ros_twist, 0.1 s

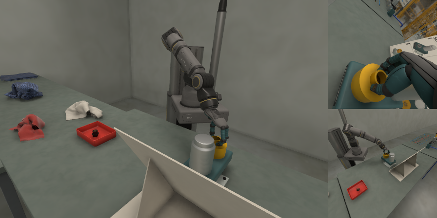R 508 -40 974, 0 0 -100, 96 27 0, 28, tips 13 16 104, 19 56 105, 3 57 104. Base. Camera 1006 -305 1308, -91 13 -38, 13 99 3

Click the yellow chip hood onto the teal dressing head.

twist: {linear: {x: 0.002, y: 0.000, z: 0.039}, angular: {x: 0.00, y: 0.00, z: 0.00}}
gripper: {position: 0.013}
thumb: {thumb_x: 0.000, thumb_y: 0.000, thumb_z: 0.000}
index: {index_x: 0.000, index_y: 0.000, index_z: 0.000}
middle: {middle_x: 0.000, middle_y: 0.000, middle_z: 0.000}
cmd_vel: {linear: {x: 0.000, y: 0.000}, angular: {z: 0.00}}
